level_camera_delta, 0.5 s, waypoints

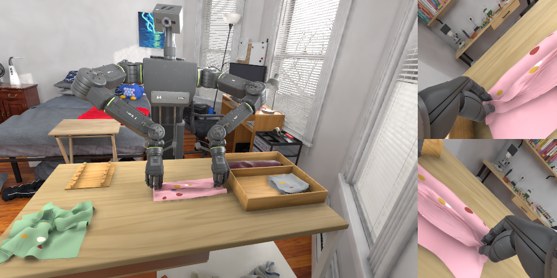R -152 476 674, 0 100 0, 25 0 -97, 0, tips 13 31 104, 18 43 106, 3 44 106, -11 38 102, -23 40 92. L 69 476 719, 0 100 0, -25 0 97, 0, tips 14 -36 103, 19 -47 106, 5 -44 105, -11 -38 102, -23 -40 92. Base. Camera 499, 3 37 93, 100 -8 0

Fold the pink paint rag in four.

R509461468497500500500t505539475i496475486m501485492r500500500 L507466473496500500500t505466477i497526487m499510494r500500500l500500500
